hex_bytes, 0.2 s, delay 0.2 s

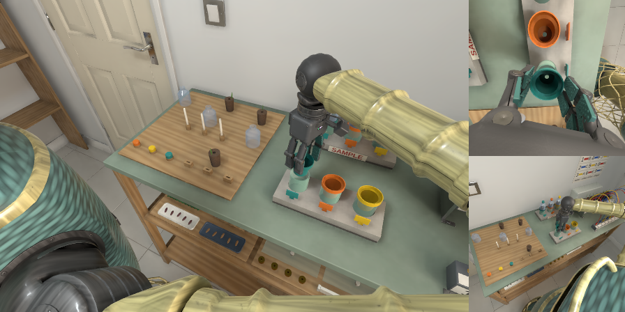R 156 487 477, 1 100 0, -75 0 -66, 57. Camera 627, -3 70 71, 100 5 0

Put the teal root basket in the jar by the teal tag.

7F87F58E580080080087E
